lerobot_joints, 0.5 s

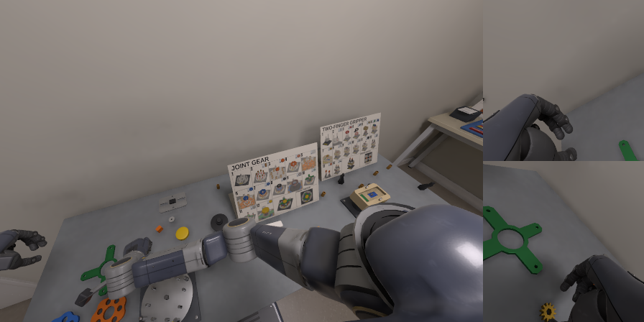R joints -42 47 -58 52 2 -71 75, 379 265 42, 0 0 -100, 96 28 0, 27, tips 15 16 125, 16 74 125, 6 44 74, -10 40 66, -22 39 59. L joints 77 26 -31 115 37 -92 -16, 411 442 253, 17 3 -98, -97 -17 -17, 18, tips 15 -30 124, 24 -64 125, 6 -63 126, -10 -40 66, -21 -39 59. Torso joints 663. Base. Head -20 46. Camera 109 -25 726, 65 -24 -72, -34 -94 0
{"right_j1.pos": -41.6, "right_j2.pos": 46.8, "right_j3.pos": -57.6, "right_j4.pos": 51.6, "right_j5.pos": 2.1, "right_j6.pos": -70.7, "right_j7.pos": 75.4, "right_grip.pos": 29, "right_thumb_x.pos": 15.1, "right_thumb_y.pos": 16.3, "right_thumb_z.pos": 124.5, "right_index_x.pos": 15.5, "right_index_y.pos": 73.8, "right_index_z.pos": 125.5, "right_middle_x.pos": 6.2, "right_middle_y.pos": 43.6, "right_middle_z.pos": 73.6, "right_ring_x.pos": -9.8, "right_ring_y.pos": 40.3, "right_ring_z.pos": 66.0, "right_little_x.pos": -21.5, "right_little_y.pos": 39.2, "right_little_z.pos": 59.5, "left_j1.pos": 76.6, "left_j2.pos": 26.4, "left_j3.pos": -31.0, "left_j4.pos": 115.2, "left_j5.pos": 36.7, "left_j6.pos": -92.0, "left_j7.pos": -16.1, "left_grip.pos": 19, "left_thumb_x.pos": 14.9, "left_thumb_y.pos": -30.0, "left_thumb_z.pos": 124.4, "left_index_x.pos": 24.1, "left_index_y.pos": -63.5, "left_index_z.pos": 125.3, "left_middle_x.pos": 5.9, "left_middle_y.pos": -63.2, "left_middle_z.pos": 125.6, "left_ring_x.pos": -10.1, "left_ring_y.pos": -40.3, "left_ring_z.pos": 65.8, "left_little_x.pos": -21.5, "left_little_y.pos": -38.9, "left_little_z.pos": 59.4, "t1.pos": 663.2, "forward.pos": 0.0, "left.pos": 0.0, "turn_left.pos": 0.0, "pan.pos": -20.0, "tilt.pos": 45.8}

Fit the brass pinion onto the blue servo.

{"right_j1.pos": -42.5, "right_j2.pos": 45.3, "right_j3.pos": -57.8, "right_j4.pos": 49.6, "right_j5.pos": 0.8, "right_j6.pos": -68.9, "right_j7.pos": 77.5, "right_grip.pos": 26, "right_thumb_x.pos": 15.1, "right_thumb_y.pos": 19.3, "right_thumb_z.pos": 124.5, "right_index_x.pos": 15.7, "right_index_y.pos": 73.9, "right_index_z.pos": 124.9, "right_middle_x.pos": 6.2, "right_middle_y.pos": 43.6, "right_middle_z.pos": 74.6, "right_ring_x.pos": -9.8, "right_ring_y.pos": 40.3, "right_ring_z.pos": 66.7, "right_little_x.pos": -21.5, "right_little_y.pos": 39.2, "right_little_z.pos": 59.5, "left_j1.pos": 76.6, "left_j2.pos": 26.4, "left_j3.pos": -31.0, "left_j4.pos": 115.2, "left_j5.pos": 36.7, "left_j6.pos": -92.0, "left_j7.pos": -16.1, "left_grip.pos": 19, "left_thumb_x.pos": 15.1, "left_thumb_y.pos": -30.1, "left_thumb_z.pos": 124.4, "left_index_x.pos": 24.1, "left_index_y.pos": -63.6, "left_index_z.pos": 125.3, "left_middle_x.pos": 5.9, "left_middle_y.pos": -63.2, "left_middle_z.pos": 125.6, "left_ring_x.pos": -10.2, "left_ring_y.pos": -39.6, "left_ring_z.pos": 65.0, "left_little_x.pos": -20.9, "left_little_y.pos": -38.2, "left_little_z.pos": 58.7, "t1.pos": 663.2, "forward.pos": -0.1, "left.pos": -0.2, "turn_left.pos": 0.0, "pan.pos": -20.0, "tilt.pos": 45.8}
